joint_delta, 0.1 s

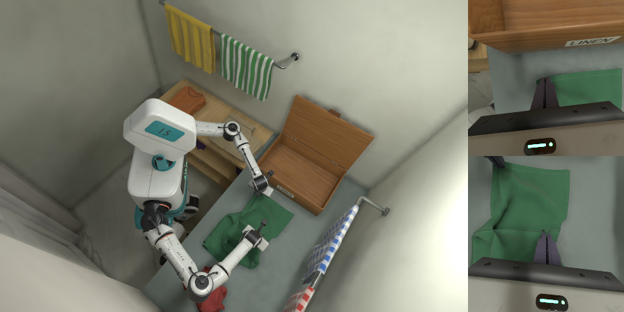R joints 99 53 -116 103 -90 49 3, 518 -211 866, 26 27 -93, 72 -69 0, 2. L joints 84 5 -98 70 75 -88 123, 539 46 844, 14 22 -97, 84 -55 0, 2. Torso joints 356. Base. Camera 319 -586 2303, 4 51 -86, 100 0 5

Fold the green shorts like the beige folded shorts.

R491470508473504497504498 L500512499497496512457498 B500500500
